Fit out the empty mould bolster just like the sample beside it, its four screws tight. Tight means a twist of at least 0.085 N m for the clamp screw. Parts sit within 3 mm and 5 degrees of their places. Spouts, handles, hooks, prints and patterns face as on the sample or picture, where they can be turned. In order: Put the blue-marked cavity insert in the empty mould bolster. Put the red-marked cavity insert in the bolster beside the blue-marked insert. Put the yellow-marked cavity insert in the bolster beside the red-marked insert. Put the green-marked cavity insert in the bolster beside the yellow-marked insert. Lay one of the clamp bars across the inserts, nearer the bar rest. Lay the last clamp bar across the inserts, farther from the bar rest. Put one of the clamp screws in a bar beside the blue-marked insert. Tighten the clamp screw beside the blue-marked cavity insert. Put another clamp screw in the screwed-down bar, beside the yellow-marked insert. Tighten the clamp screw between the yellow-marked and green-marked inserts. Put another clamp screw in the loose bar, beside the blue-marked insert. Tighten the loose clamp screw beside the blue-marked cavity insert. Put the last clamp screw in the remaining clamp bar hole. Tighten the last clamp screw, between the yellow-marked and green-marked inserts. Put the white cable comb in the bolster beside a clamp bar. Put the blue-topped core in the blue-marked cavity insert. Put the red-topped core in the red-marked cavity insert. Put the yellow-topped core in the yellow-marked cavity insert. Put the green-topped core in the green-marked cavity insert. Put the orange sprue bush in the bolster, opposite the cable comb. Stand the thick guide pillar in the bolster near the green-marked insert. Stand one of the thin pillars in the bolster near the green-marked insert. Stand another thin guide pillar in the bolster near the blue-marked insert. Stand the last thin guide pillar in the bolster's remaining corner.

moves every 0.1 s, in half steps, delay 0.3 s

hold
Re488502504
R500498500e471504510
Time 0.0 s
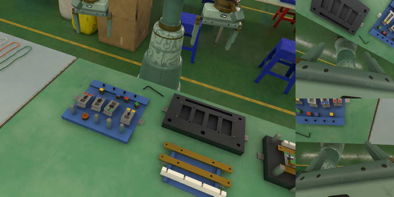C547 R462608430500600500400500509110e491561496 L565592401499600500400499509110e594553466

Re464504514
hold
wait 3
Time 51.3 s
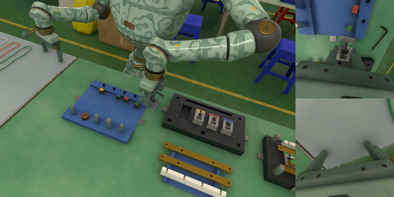C547 R401663461500600500419500559110e456618507 L520643380499600501554500584038e591564376

L527496501500538500500
L530496501500538500500
L530496501500538500500
L530496501500538500500
L528496500500538500500
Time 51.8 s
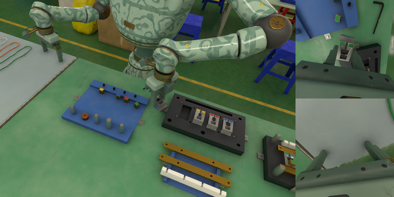C547 R401663461500600500419500559110e456618507 L528643379499600501580500560038e597561378

L528498500500538500500
L530498501500538500500
L530496501500538500500
L528496500500538500500
L528498500500538500500
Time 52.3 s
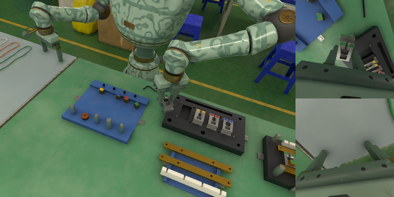C547 R401663461500600500419500559110e456618507 L536643379499600502596500528038e604558381

L530498501498538501500
L531498500498536501500
L534498500499536498500
L537500500499536498500
L543504501500532500500
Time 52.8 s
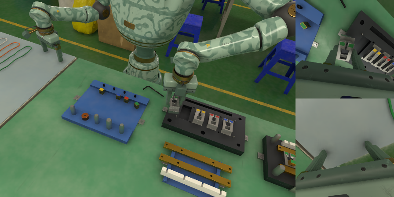C547 R401663461500600500419500559110e456618507 L544643379499600501600501492038e609554385

L544512500500522500500
L541518499500512500500
L526516499
L508510501
hold
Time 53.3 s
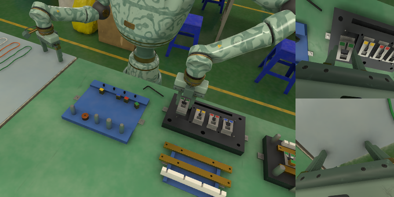C547 R401663461500600500419500559110e456618507 L555646379499600501594501466038e614549389

hold
hold
L500498503
L500504503
L501508502
L501506502
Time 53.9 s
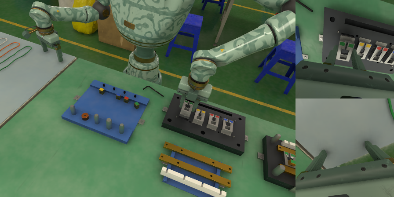C547 R401663461500600500419500559110e456618507 L557649379499600501594501465038e614550389

L500506503
L498506501
L500506500
L500506500
L500508500
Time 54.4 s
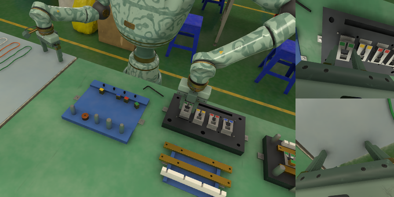C547 R401663461500600500419500559110e456618507 L557652379499600501594501465038e614551388

L498506501
L498506501
L500506500
L500504500
L501500502
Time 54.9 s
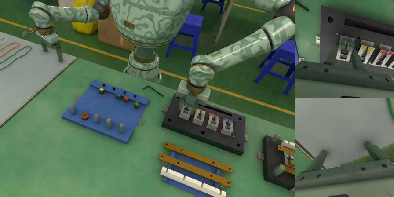C547 R401663461500600500419500559110e456618507 L557654379499600501594501465038e613553388

L501498502500500500500
hold
hold
hold
L498502501500500500510
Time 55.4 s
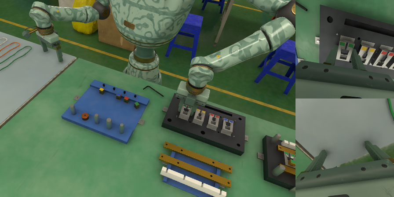C547 R401663461500600500419500559110e456618507 L557655379500600501594501465038e612553388

L498502501500500500508
hold
hold
L500498500
hold
hold
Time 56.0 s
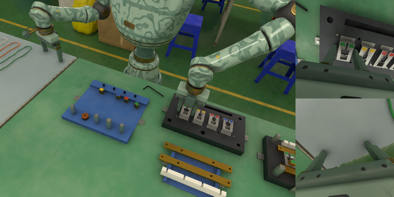C547 R401663461500600500419500559110e456618507 L557655379500600501594501465046e612554388

hold
L500490500
L500476500
L502458499
L500440497
L502440472495482497500
L506458432481452490500
L508478404470428486500
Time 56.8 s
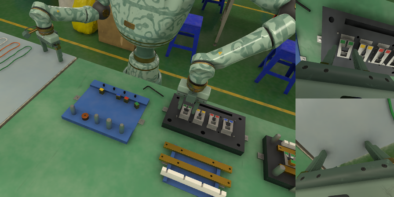C547 R401663461500600500419500559110e456618507 L557649379500600501594500465046e615549390

L510490400465414483500
L511494404462406483500e458530465
L512496409459404482500e445534460
L515500412459408482500e437536459
L514506417462410483500
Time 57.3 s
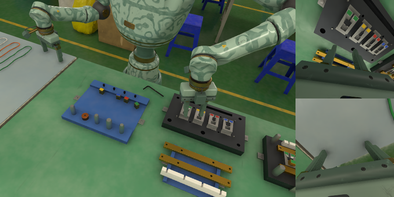C547 R401663461500600500419500559110e456618507 L559640358516597483597488522046e610552385

L512512427466420484500
L508522438473438486500
L505528456482460491500
L502532475490480495500
L501528489
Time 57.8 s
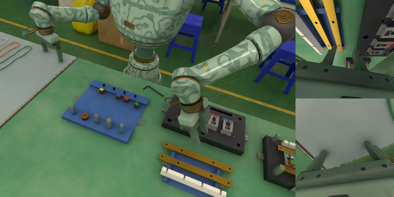C547 R401663461500600500419500559110e456618507 L563642336547585478548496587046e593561376

L502518496
L502508499
hold
hold
hold
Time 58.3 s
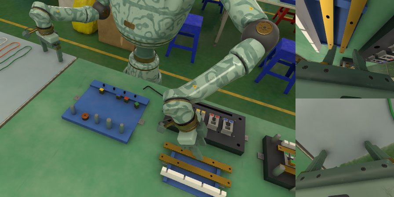C547 R401663461500600500419500559110e456618507 L563649331553582480536500593046e587566375

L500512500500500500486
L500524500
L498528501
L500528500
L500522500
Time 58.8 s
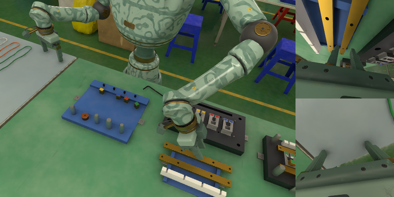C547 R401663461500600500419500559110e456618507 L563652331553582480536500593032e586567375

L498514501
L500506500
hold
hold
L498498501500500500468
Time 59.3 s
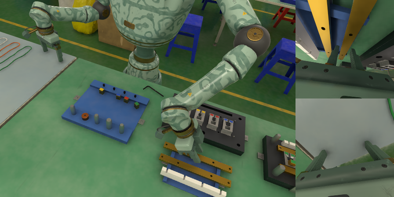C547 R401663461500600500419500559110e456618507 L563657331553582480536500593032e584570375

hold
hold
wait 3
L501480502
L503458510
L514442532
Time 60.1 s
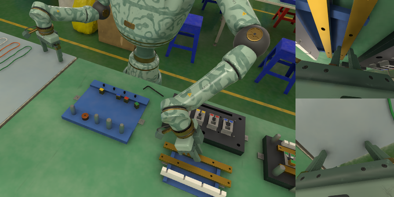C547 R401663461500600500419500559110e456618507 L563657331553582480536500593022e584570375

L522440560
L530456582
L535480594
L535496591
L530504579
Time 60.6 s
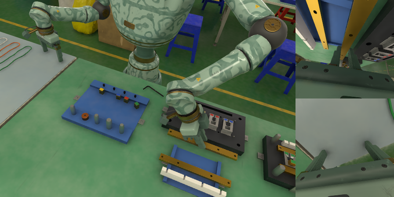C547 R401663461500600500419500559110e456618507 L567645343553583479536500593022e596562378

L523510559
L515514540
L507514520
L502508506
L501502502
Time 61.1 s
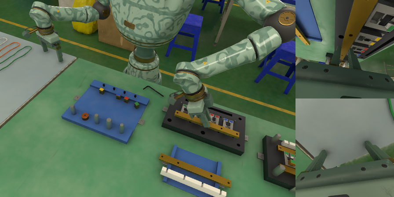C547 R401663461500600500419500559110e456618507 L574647361553582480536500593022e604560382

hold
hold
hold
L498500501
L500504500
L500508500
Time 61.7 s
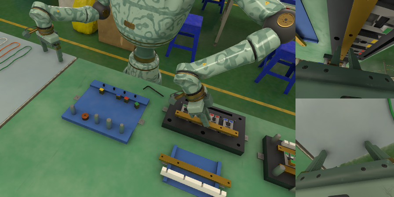C547 R401663461500600500419500559110e456618507 L574648362553582480536500593022e603560382

L498506501
L498504501
L500504500
L500506500
L498506501
